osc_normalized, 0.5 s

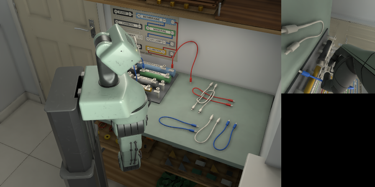R 51 652 100, 63 65 -43, -72 69 -1, 12, tips 22 34 128, 24 78 130, 8 53 90, -14 48 80. Base. Camera 136 -785 1249, -1 76 -65, 100 -3 -4

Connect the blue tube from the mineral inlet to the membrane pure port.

[0.078, -0.068, -0.119, 0.017, -0.049, 0.431, 0.79, 0.000, 0.000, 0.000, 0.000, 0.000, 0.000, 0.000, 0.000, 0.000, 0.000, 0.000, 0.000, 0.000, 0.000, 0.000]
